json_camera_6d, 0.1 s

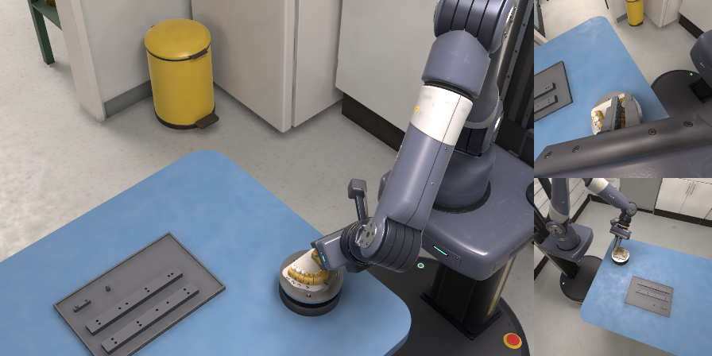R 100 111 1230, -34 8 94, 87 -35 34, 9. Base. Camera 1061, 0 -70 -72
{"arm": {"position": [0.100, 0.111, 1.230], "rotation": [-0.357, -0.933, -0.043, 0.872, -0.349, 0.343], "gripper": 0.009}, "base": [0.000, 0.000, 0.000]}

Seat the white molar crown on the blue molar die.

{"arm": {"position": [0.099, 0.114, 1.234], "rotation": [-0.357, -0.933, -0.043, 0.872, -0.349, 0.343], "gripper": 0.007}, "base": [0.000, 0.000, 0.000]}
